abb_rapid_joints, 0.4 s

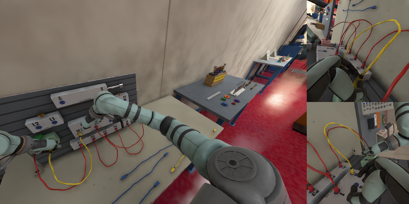R joints 59 29 -34 95 80 -91 -22, 568 -48 231, 57 -14 -81, 0 99 -17, 12, tips 14 22 91, 14 57 92, 6 37 63. L joints 59 42 -43 82 97 -78 -41, 588 141 159, 43 14 -89, 5 98 17, 2, tips 14 -28 90, 16 -48 92, 5 -38 52. Torso joints 290. Base. Head -38 31. Camera 108 -54 637, 64 -52 -57, -61 -79 5
T_ROB_R: MoveAbsJ [58.9,29.3,-34.0,95.0,79.7,-90.6,-22.1], vmax, fine, tool0;
T_ROB_R: g_MoveTo 12.4;
T_ROB_R: Set_thumb [14.0,21.9,90.7];
T_ROB_R: Set_index [14.4,56.8,91.6];
T_ROB_R: Set_middle [5.6,37.1,62.7];
T_ROB_L: MoveAbsJ [58.8,42.0,-43.1,82.1,96.9,-77.6,-41.1], vmax, fine, tool0;
T_ROB_L: g_MoveTo 2.2;
T_ROB_L: Set_thumb [14.0,-28.0,90.2];
T_ROB_L: Set_index [15.8,-47.7,91.5];
T_ROB_L: Set_middle [5.0,-37.9,51.7];
Set_torso [290.0];
Set_base [0.0,0.0,0.0];
Set_head [-37.6,31.0];

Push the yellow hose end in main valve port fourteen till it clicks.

T_ROB_R: g_MoveTo 12.6;
T_ROB_R: Set_thumb [14.1,21.8,90.6];
T_ROB_R: Set_index [14.7,56.5,92.0];
T_ROB_R: Set_middle [5.6,37.1,62.8];
T_ROB_L: MoveAbsJ [63.5,38.8,-44.8,72.7,100.3,-81.1,-35.6], vmax, fine, tool0;
T_ROB_L: g_MoveTo 0.0;
T_ROB_L: Set_thumb [15.4,-36.2,86.9];
T_ROB_L: Set_index [17.4,-38.7,85.6];
T_ROB_L: Set_middle [4.9,-38.0,51.6];
